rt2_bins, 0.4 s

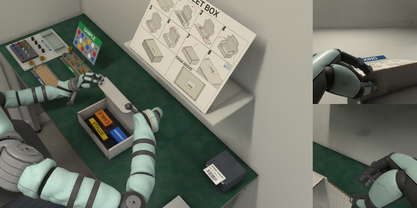R 528 -179 218, 0 50 -86, 100 -1 -1, 22, tips 13 22 104, 18 57 105, 4 57 105. L 487 82 211, 64 -77 3, 5 0 -100, 3, tips 16 -33 105, 25 -49 106, 3 -47 106. Base. Camera 11 -763 1216, 45 47 -76, 77 -63 6

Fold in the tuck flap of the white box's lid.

0 128 128 128 128 128 128 183 128 128 128 128 128 128 128 128 128 123 135 138 129 184 127 180 127 136 128 123 119 127 128 120 128 128 128 128
